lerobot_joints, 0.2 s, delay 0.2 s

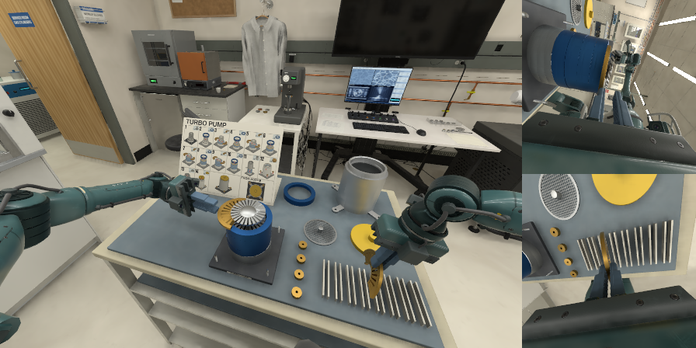R joints 95 56 -104 114 -86 69 61, 420 -193 132, 3 20 -98, -7 -98 -20, 6. L joints 72 50 -99 60 0 92 -26, 475 223 175, -22 -98 -1, -1 -1 100, 15. Torso joints 463. Base. Head 11 34. Camera 116 18 549, 81 16 -57, 20 -98 0
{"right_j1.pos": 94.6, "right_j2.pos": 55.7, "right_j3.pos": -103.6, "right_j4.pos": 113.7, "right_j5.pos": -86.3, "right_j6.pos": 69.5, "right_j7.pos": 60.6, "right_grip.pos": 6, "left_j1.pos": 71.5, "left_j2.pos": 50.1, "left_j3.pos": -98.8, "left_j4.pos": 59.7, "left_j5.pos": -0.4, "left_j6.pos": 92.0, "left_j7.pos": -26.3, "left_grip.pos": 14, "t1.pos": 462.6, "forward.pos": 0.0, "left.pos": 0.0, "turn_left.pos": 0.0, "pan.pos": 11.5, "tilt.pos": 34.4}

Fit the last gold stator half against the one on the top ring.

{"right_j1.pos": 90.2, "right_j2.pos": 57.7, "right_j3.pos": -100.5, "right_j4.pos": 111.5, "right_j5.pos": -76.1, "right_j6.pos": 56.0, "right_j7.pos": 51.5, "right_grip.pos": 0, "left_j1.pos": 71.6, "left_j2.pos": 49.9, "left_j3.pos": -98.3, "left_j4.pos": 63.4, "left_j5.pos": -0.5, "left_j6.pos": 88.2, "left_j7.pos": -25.8, "left_grip.pos": 14, "t1.pos": 461.2, "forward.pos": 0.0, "left.pos": 0.0, "turn_left.pos": 0.0, "pan.pos": 11.4, "tilt.pos": 34.5}
